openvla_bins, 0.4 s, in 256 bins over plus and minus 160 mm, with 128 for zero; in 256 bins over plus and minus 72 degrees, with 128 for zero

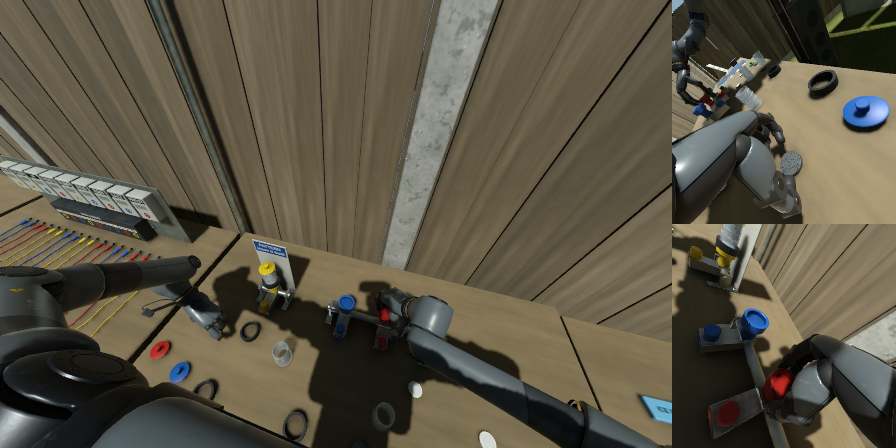R 156 280 690, 0 73 68, -38 -63 68, 45, tips 17 16 123, 26 77 125, 6 79 125, -15 72 121. L -399 346 735, 1 74 68, -89 -30 35, 30, tips 18 -14 108, 27 -78 109, 6 -44 75, -13 -40 67. Base. Camera 776, 0 -73 -68

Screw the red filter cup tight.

130 127 129 128 190 186 80 128 128 128 128 128 128 128 128 128 128 128 128 128 128 128 128 128 128 79 128 128 128 128 128 128 128 128 128 128 128 128 128 128 128
